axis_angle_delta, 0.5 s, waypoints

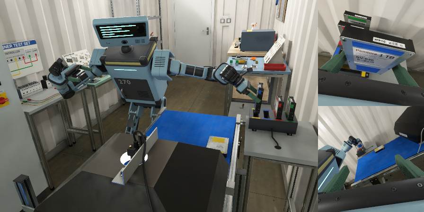R 429 -128 348, 2 99 -12, 96 -6 -28, 110. L 199 834 204, 0 79 -61, 100 -1 -1, 101. Base. Camera 1454 764 667, -85 -35 -39, -36 93 -6

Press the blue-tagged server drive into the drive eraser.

right position: 0.0 -0.1 0.0
left position: -6.8 5.5 -2.7; rotation: 0.98 -0.19 -0.01 2.6; gripper: 9.1
base: -0.1 0.0 0.0
